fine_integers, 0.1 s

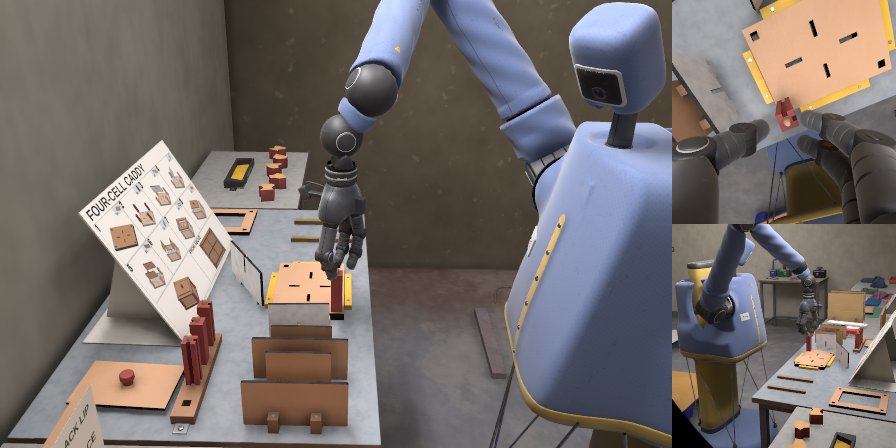R 529 6 129, 1 -3 -100, -33 -94 2, 31, tips 0 -28 176, 15 26 178, -15 26 178. Base. Camera 392 976 671, 13 -90 -42, -99 -15 1
52908,628,12868,30732,-5202,284,3150,0,-2784,17641,1517,2639,17802,-1517,2593,17776,0,0,0

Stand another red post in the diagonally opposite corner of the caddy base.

54725,2410,17081,30546,-6251,261,3147,0,-2790,17630,1517,2662,17812,-1517,2617,17772,-1,1,1
